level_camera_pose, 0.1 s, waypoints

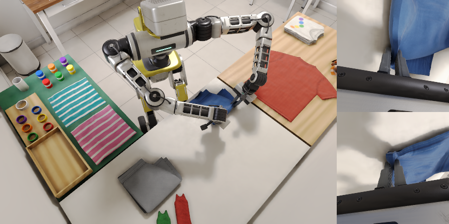R 224 1037 563, 14 91 38, -71 -17 68, 8. L 328 1040 665, -36 93 -7, -62 -18 76, 10. Base. Camera 1061, -3 86 51, 100 3 0
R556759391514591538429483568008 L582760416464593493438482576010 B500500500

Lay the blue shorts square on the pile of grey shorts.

R554755391514592538429482568005 L581755417465594494438482577005
